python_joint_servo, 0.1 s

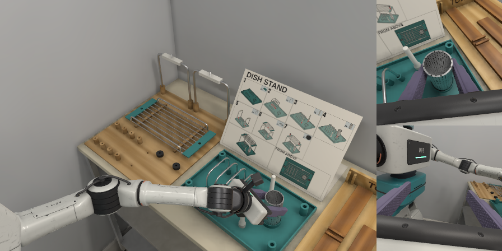R joints 27 54 -3 92 -31 106 -63, 340 -246 247, -34 94 -7, 94 34 -2, 128. L joints 78 5 -73 53 -144 60 49, 771 34 91, 75 -6 -66, -8 -100 0, 53. Torso joints 295. Base. Camera 261 -365 990, 38 63 -68, 83 -56 -7
right.servo_j([0.479, 0.939, -0.059, 1.606, -0.542, 1.851, -1.098])
right.gripper.move(0.128)
left.servo_j([1.363, 0.088, -1.275, 0.929, -2.510, 1.042, 0.856])
left.gripper.move(0.053)
torso.move(0.295)
base.move(0.000, 0.000, 0.000)

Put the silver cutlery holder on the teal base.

left.servo_j([1.354, 0.087, -1.279, 0.925, -2.516, 1.033, 0.860])
left.gripper.move(0.043)
